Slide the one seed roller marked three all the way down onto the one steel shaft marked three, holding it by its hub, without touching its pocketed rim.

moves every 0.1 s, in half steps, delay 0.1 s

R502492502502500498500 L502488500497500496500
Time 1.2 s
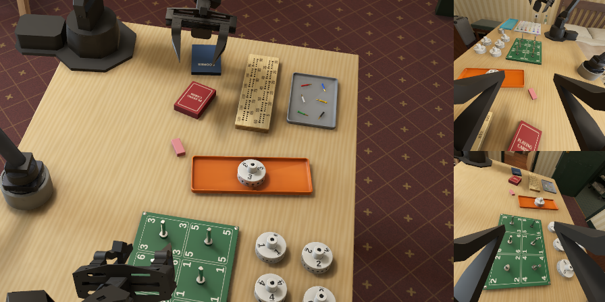C550 R485713376526549583595473487066 L502715487494536407400499506066

L502494487503500493500
L503504467510502488500
L501518435522506476500
L498526403532512464500
L495536377541516456500
L495540361547520451500
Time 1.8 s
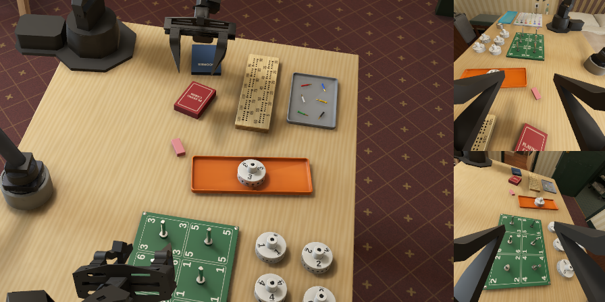C550 R485713376526549583595472487066 L501718480495545411401507509066

L495540353548524449500
L497540350548528449500
L496542355548532451500
L495544361549534455500
L495548363551536457500
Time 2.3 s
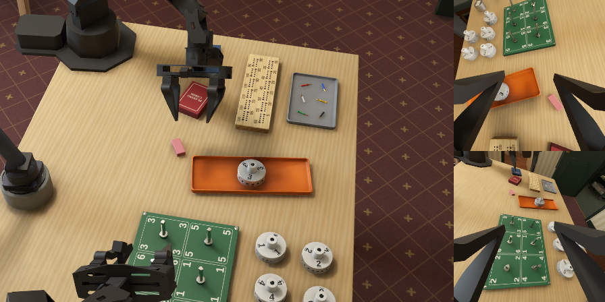C550 R485713376526549583595472487066 L500728454500573432409529530066

L493548363552538459500
L492552371550538463500
L492554384545536468500
L496546407536528476500
L500532431527522481500
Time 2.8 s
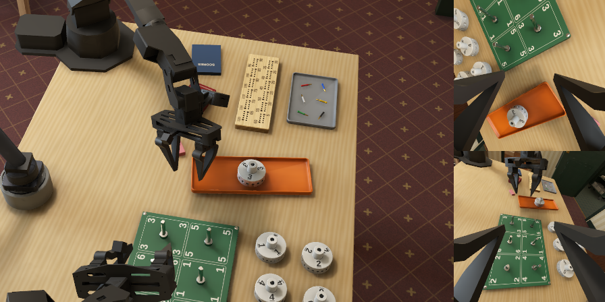C550 R485713376526549583595472487066 L498741428508592462430533564066

L502514455516514487500
hold
hold
L503486491
hold
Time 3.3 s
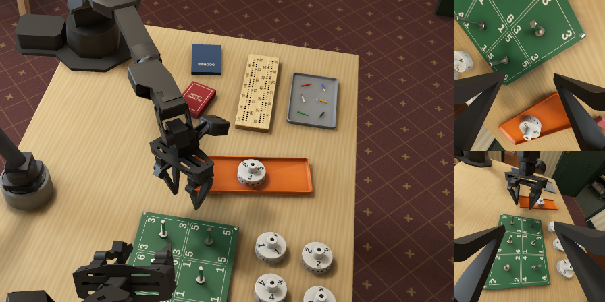C550 R485713376526549583595472487066 L498746422511595471437529572066

hold
L522482508504502497500
L547480526511502496496
L583472557523504494500
L611466582533504492494
L627464604541504491500
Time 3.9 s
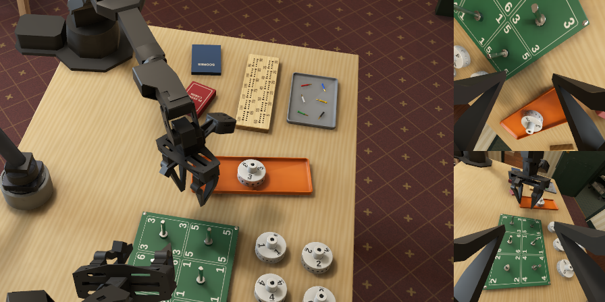C550 R485713376526549583595472487066 L502745425512597477439525575062

L633470613543504491497
L621482605541504491500
L605494590535504492496
L578502564525502494500
L556508543515500495496
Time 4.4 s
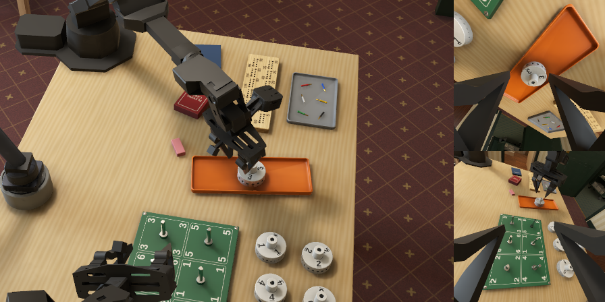C550 R485713376526549583595472487066 L525743444516599504443505582051

L535510525508500497500
L521508515504500497500
L512502508
hold
hold
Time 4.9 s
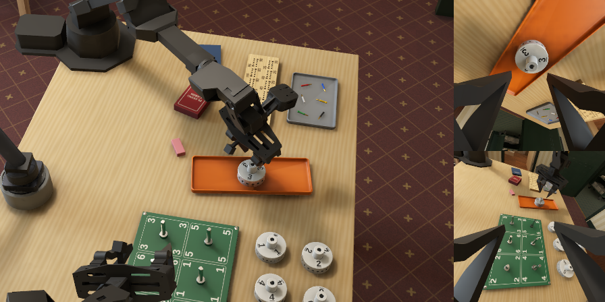C550 R485713376526549583595472487066 L532747450516598512443499582047

hold
hold
L506476501495500495500
L506470501493500493500
L508476501490498491500
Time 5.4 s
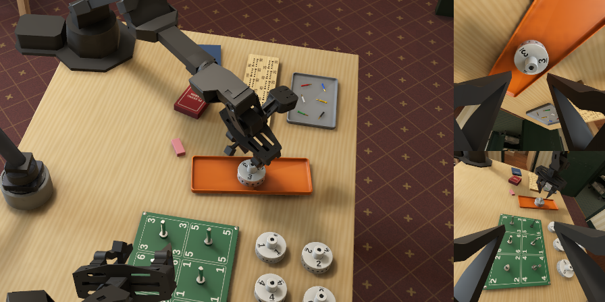C550 R485713376526549583595473487066 L532749451516598513443499582047

L508482501490498491488
L506492501493498493500
L502502502495498495500
L502494500497498496500
hold
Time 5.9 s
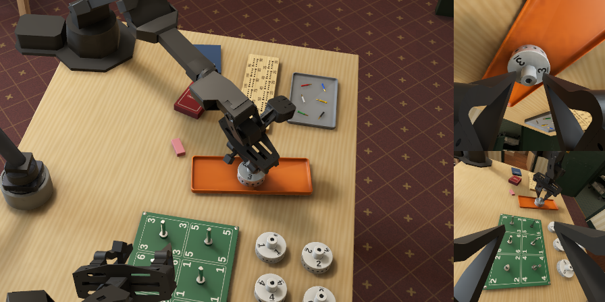C550 R485713376526549583595473487066 L531757452515598514443498582035

hold
hold
hold
L510474498497500492500
L516474501498498490464
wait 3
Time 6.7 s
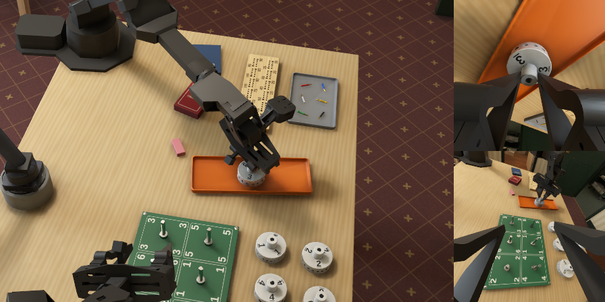C550 R485713376526549583595473487066 L532757452517597515442498581020

L507468495495500493500
L507432491492504491500
L501392484488512490500
L494358479488536490500
L485334472488562488500
L469326463485582486500
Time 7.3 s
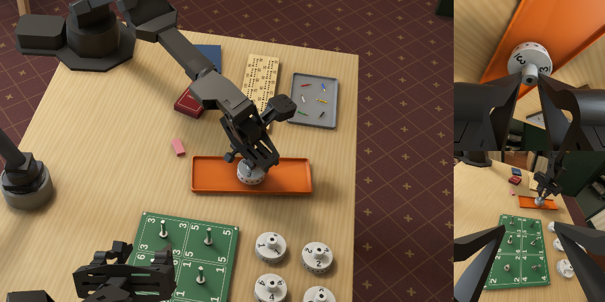C550 R485713376526549583595473487066 L532751452519597513451498587019

L454338455485592486500
L440362443485596486500
L432386433486596488500
L426408423488596488500
L421426420488596488500
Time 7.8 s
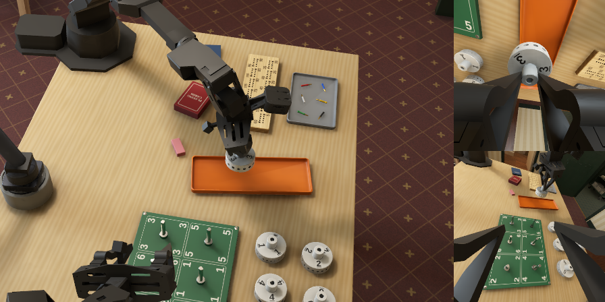C550 R485713376526549583595473487066 L524735444524597498505501600019

L418448413488598490500
L415464409488598492500
L416464411488598492500
L415464415489596494500
L415468419489596494500
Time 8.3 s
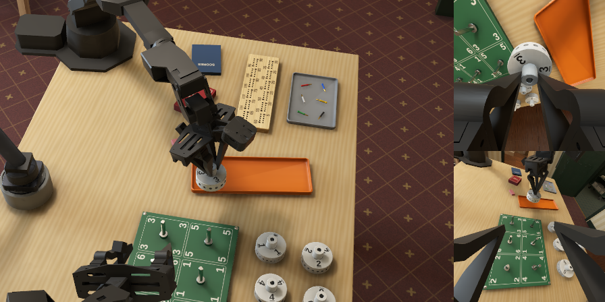C550 R485713376526549583595473487066 L507733427518596479572502570019

L416480421491596495500
L419486427491594495500
L425488430493588497500
L435492440493572497500
L450500454494556499500
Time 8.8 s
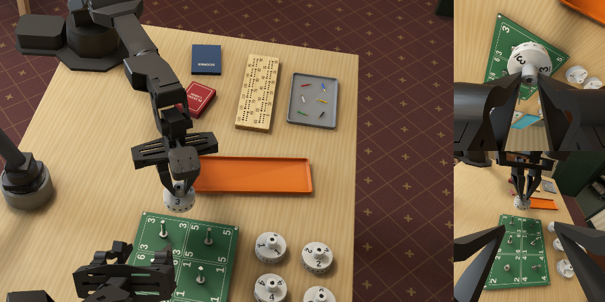C550 R485713376526549583595473487066 L492732413502595469599502513019

L469510471494536499500
L487514484496522499500
L499510492
L501506496
L502500498
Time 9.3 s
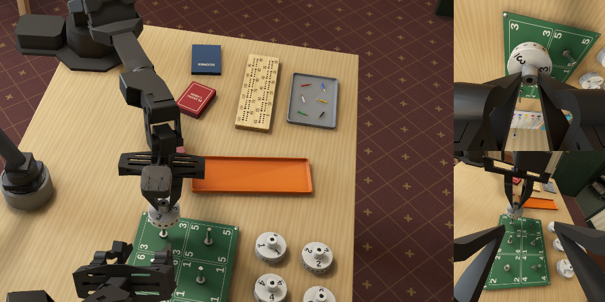C550 R485713376526549583595473487066 L487737409496595469600501491019

hold
hold
hold
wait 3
L499488496496502501500
L499490496496502503500
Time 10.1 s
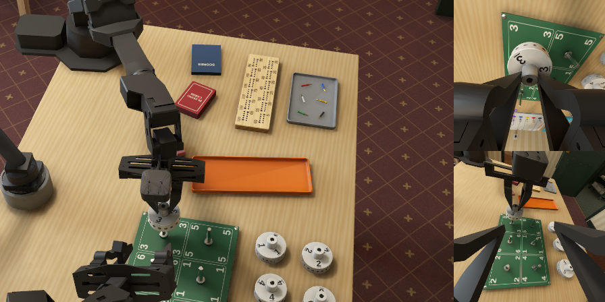C550 R485713376526549583595473487066 L487738409496595469600501491019

L499492496
L501488496
hold
hold
hold
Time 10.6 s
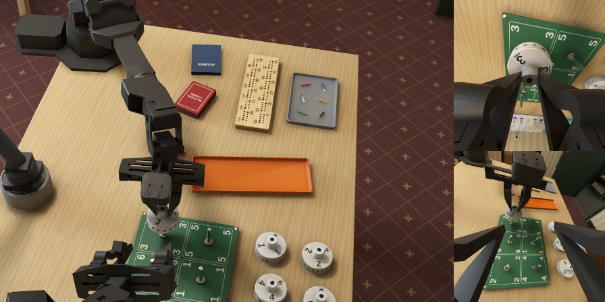C550 R485713376526549583595473487066 L487740409494595470599503490019

L501482496
L501486496
L501492496498500498500
L503498495498500500500
hold
L504492497
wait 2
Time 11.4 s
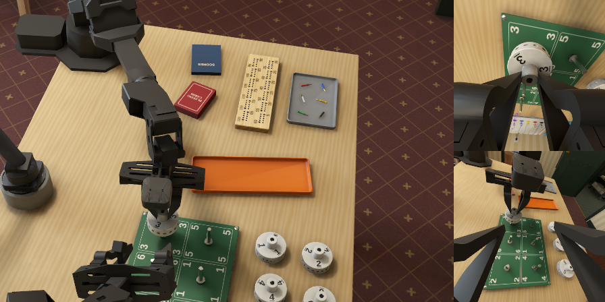C550 R485713376526549583595473487066 L486742408493595471599504490019

hold
L501466496491500495500
L501454492489500494500
L501452492486500492500
L501448492486500490500
L501444492
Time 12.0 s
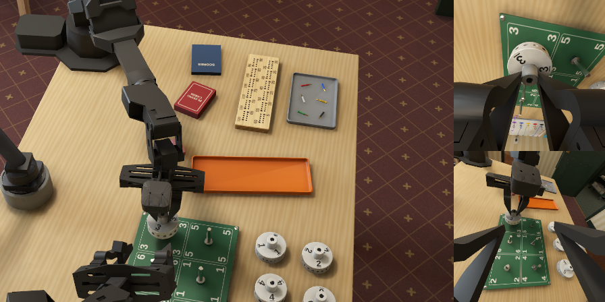C550 R485713376526549583595473487066 L486745408494595471600504491019

L501436492
hold
hold
L501446492
L500458490485500492500
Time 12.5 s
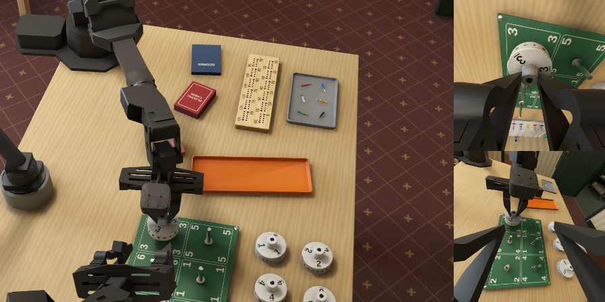C550 R485713376526549583595473487066 L486746408495595471600502491019

L500468490
L502466489
L502458489
L502448487486502492500
L502442487
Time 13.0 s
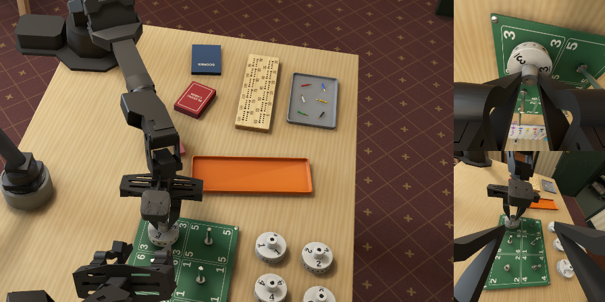C550 R485713376526549583595473487066 L486751408496595470600502491019

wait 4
L504448487487500494500
L504452487489500494515
L504454487
L504454489
hold
